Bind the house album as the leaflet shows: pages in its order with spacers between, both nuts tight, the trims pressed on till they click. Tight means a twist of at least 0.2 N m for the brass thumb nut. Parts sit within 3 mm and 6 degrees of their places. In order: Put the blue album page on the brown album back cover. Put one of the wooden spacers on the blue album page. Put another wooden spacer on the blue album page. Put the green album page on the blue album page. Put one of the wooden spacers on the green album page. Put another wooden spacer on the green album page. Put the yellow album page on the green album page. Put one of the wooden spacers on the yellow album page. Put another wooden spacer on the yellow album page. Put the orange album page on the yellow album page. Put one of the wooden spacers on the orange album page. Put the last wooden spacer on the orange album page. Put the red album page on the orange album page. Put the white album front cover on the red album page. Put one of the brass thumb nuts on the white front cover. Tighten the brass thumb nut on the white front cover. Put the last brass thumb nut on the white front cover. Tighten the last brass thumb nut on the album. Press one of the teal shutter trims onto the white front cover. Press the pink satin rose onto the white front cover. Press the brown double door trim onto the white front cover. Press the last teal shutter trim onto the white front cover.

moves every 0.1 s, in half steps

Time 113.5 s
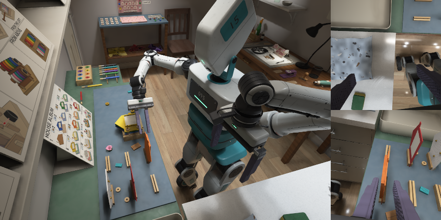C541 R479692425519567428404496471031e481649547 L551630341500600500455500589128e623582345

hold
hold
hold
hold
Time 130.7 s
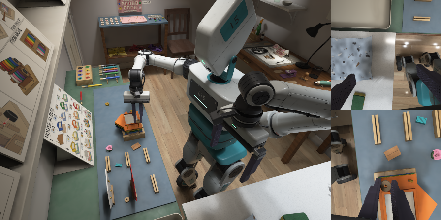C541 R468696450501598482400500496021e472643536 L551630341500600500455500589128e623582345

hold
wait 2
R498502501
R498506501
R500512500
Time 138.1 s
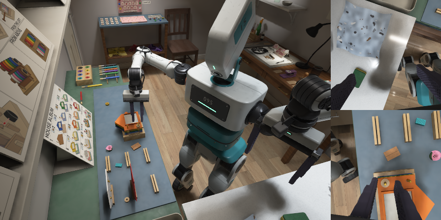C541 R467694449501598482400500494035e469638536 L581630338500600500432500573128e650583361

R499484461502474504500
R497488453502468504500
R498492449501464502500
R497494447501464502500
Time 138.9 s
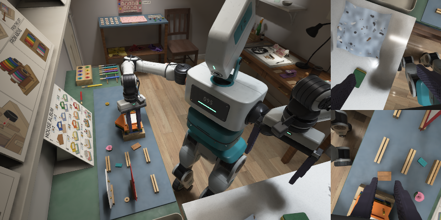C541 R466689428505599486416496445035e454642510 L581630338500600500432500573128e650583361

R498494449502462504500
R497494447500464504500
R497494447500464504500e488494442
R498494449502464504500
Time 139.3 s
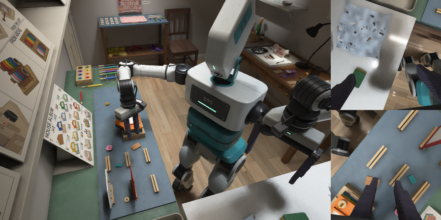C541 R466688416506599489436495424035e450641495 L581630338500600500432500573128e650583361

R499494448502464504500
R499494448500464504500
R497492447499464503500
R497494447499464503500
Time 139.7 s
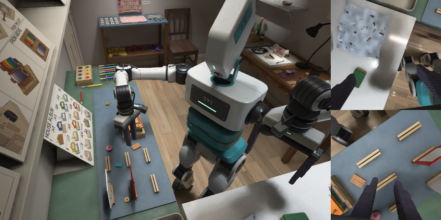C541 R465687405507599491460495409035e449641482 L581630338500600500432500573128e650583361

R498494449500464504500
R498494449502464504500
R499494446502462504500
R499494446500462504500
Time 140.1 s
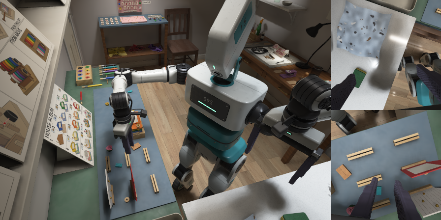C541 R465685393507600494488495401035e451639468 L581630338500600500432500573128e650583361

R498494449500464504500
R498494449500464504500
R499494446500464504500
R497494447500464504500
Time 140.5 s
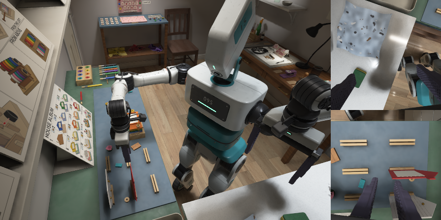C541 R465684381505600497516496401035e454637456 L581630338500600500432500573128e650583361

R498494449500464504500
R498492449500464504500
R499494446500464504500
R499496446500462504500
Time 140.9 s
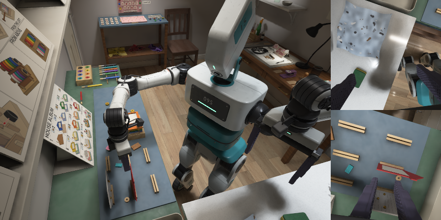C541 R464683370503600499543497410035e461634443 L581630338500600500432500573128e650583361

R497500447500462504500
R498514449500464504500
R498534451500466504500
R497560462501474502500
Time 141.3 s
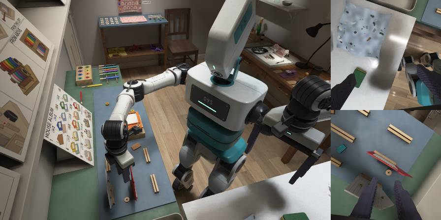C541 R464686358501600500567499425035e470633432 L581630338500600500432500573128e650583361

R498582475499482503500
R499592487499490503500
R500592496
R499584498
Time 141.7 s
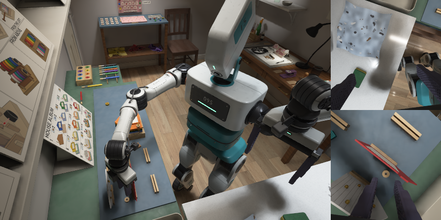C541 R464705355500600501573500432035e472642429 L581630338500600500432500573128e650583361

R500574500
R500554500
R500532500
R500514500
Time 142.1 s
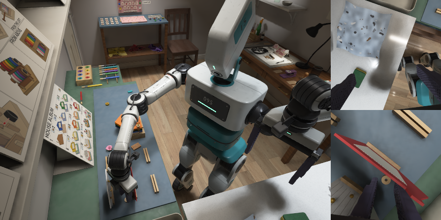C541 R463717355500600500573500431035e472648429 L581630338500600500432500573128e650583361

R500504500
hold
hold
R502506499
R502514499
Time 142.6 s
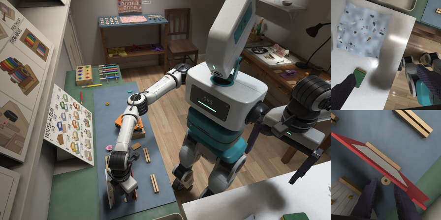C541 R464719355500600500573500431035e472648429 L581630338500600500432500573128e650583361

R500524500
R500528500
R500524500
R500518500
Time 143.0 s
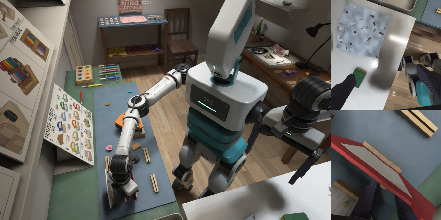C541 R464724355500600500573500431035e473651429 L581630338500600500432500573128e650583361

hold
R500502500
hold
hold
R500500500500500500465
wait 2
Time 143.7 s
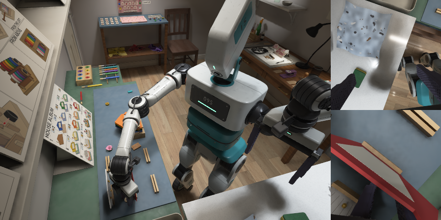C541 R464725355500600500573500431035e473651429 L581630338500600500432500573128e650583361

hold
hold
hold
R500494500
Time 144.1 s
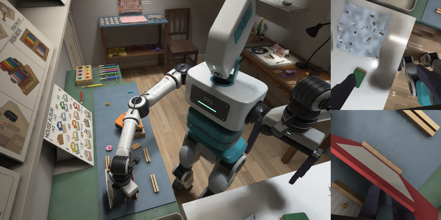C541 R464725355500600500573500431021e474651429 L581630338500600500432500573128e650583361

R500484500
R500466500
R500444500
R499422503
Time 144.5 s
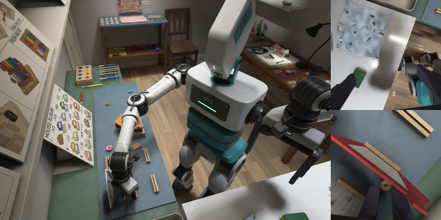C541 R464718355500600500573500431021e472648429 L581630338500600500432500573128e650583361

R499406503500502500500
R499400509500506500500
R498402520500512500500
R496410532501518497500
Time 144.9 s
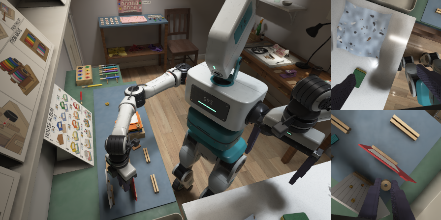C541 R463696357499600499569500428021e469637432 L581630338500600500432500573128e650583361

R495422544501524497500
R494446553502530499500
R494472561502534499500
R493492564502536499500
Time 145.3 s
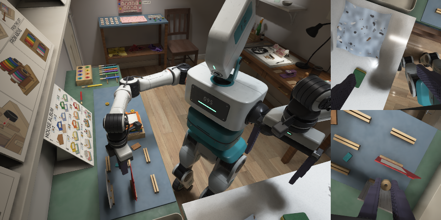C541 R462683368500600500552500414021e462632442 L581630338500600500432500573128e650583361

R493502564501536497500e465498565
R493506564501536497500e470494561
R494508566502536499500
R495510563502536499500
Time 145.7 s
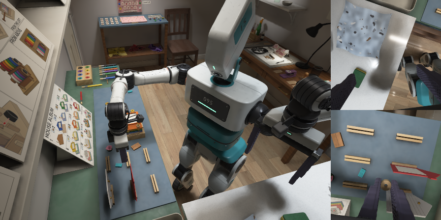C541 R460684383500600500526500403021e454632456 L581630338500600500432500573128e650583361

R493510564502538499500
R493510564502538499500
R493512564499536498500
R493512564499536498500
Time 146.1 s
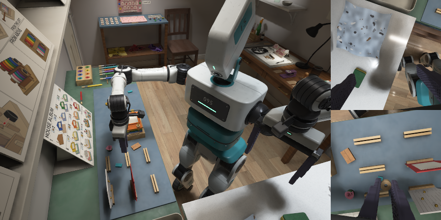C541 R459687397500600499497499400021e450635471 L581630338500600500432500573128e650583361

R493510564502536499500
R493510564502536499500
R493510564502536499500
R493510564502536499500
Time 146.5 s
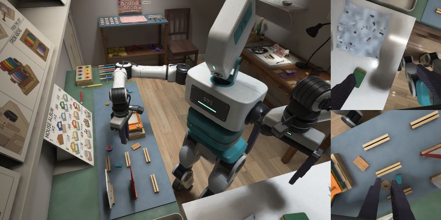C541 R457689411500600499469499405021e449636485 L581630338500600500432500573128e650583361

R493512564502536499500
R493512564502536499500
R493510564500536500500
R493510564500536500500
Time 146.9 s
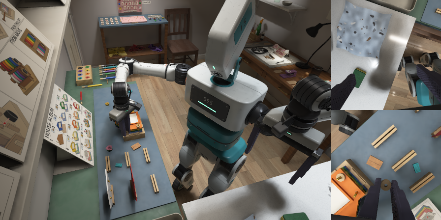C541 R455691426500600499444499417021e451638500 L581630338500600500432500573128e650583361

R493510564502536499500
R493510564502536499500
R494510561500536500500
R493512555500532500500
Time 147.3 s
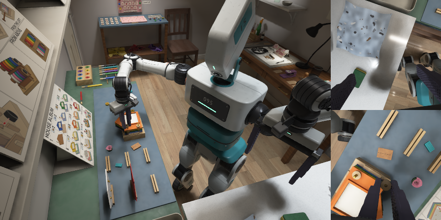C541 R454694440500600499423499436021e455639514 L581630338500600500432500573128e650583361

R496514545502526499500
R497514529502518499500
R499512513
R499508503
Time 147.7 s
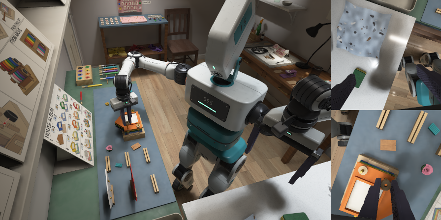C541 R453696447500600500415500448021e459639521 L581630338500600500432500573128e650583361

hold
R500500500
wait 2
R499502498
R499506498
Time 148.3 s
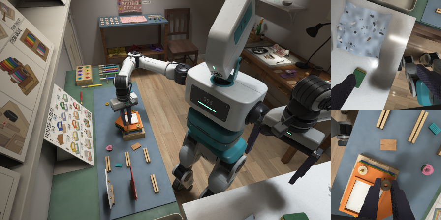C541 R453697447500600500415500447021e459640521 L581630338500600500432500573128e650583361

R500510500
R500512500
R500512500
R500510500
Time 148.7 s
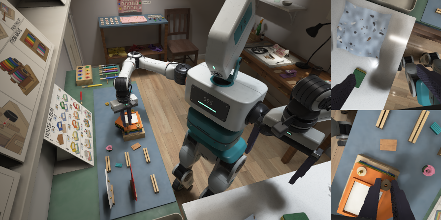C541 R453700447500600500415500447021e459640521 L581630338500600500432500573128e650583361

R500506500
R500504500
hold
hold
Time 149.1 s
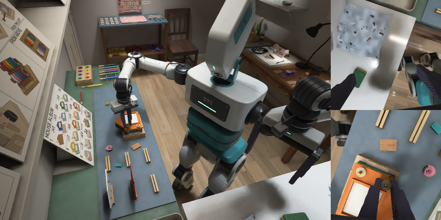C541 R453701447500600500415500447021e459640521 L581630338500600500432500573128e650583361

hold
R500506500
R500514500
R500518500
R500520500
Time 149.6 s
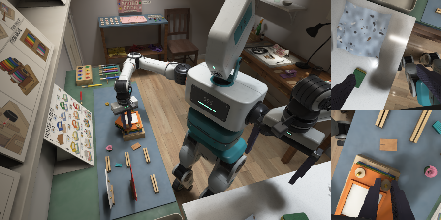C541 R453703447500600500415500447021e459641521 L581630338500600500432500573128e650583361

R500514500
R500508500
hold
hold
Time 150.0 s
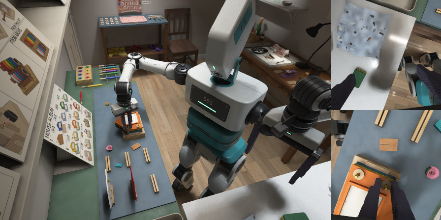C541 R453705447500600500415500447021e459641521 L581630338500600500432500573128e650583361

hold
R500500500500502500510
hold
hold
hold
